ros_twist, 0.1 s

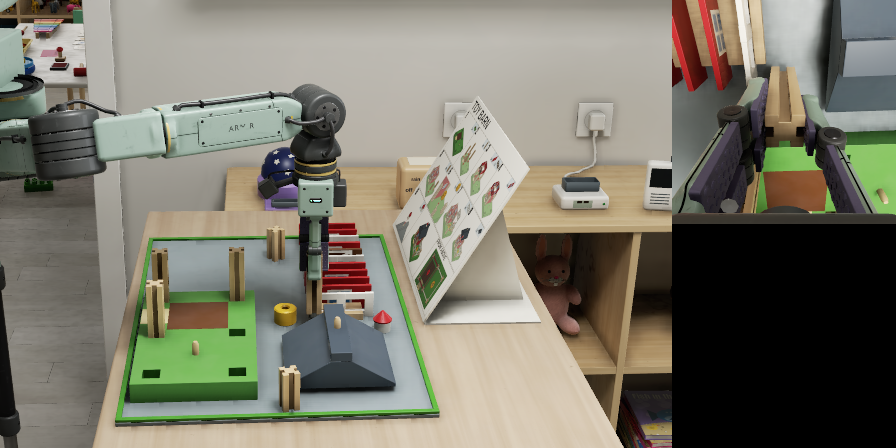R 750 -99 115, 0 0 -100, 17 -99 0, 23. Base. Camera 971 -1671 815, -11 92 -37, 99 13 2

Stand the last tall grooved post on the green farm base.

twist: {linear: {x: -0.125, y: -0.114, z: 0.101}, angular: {x: -0.01, y: -0.01, z: 0.05}}
gripper: {position: 0.000}
cmd_vel: {linear: {x: 0.000, y: 0.000}, angular: {z: 0.00}}
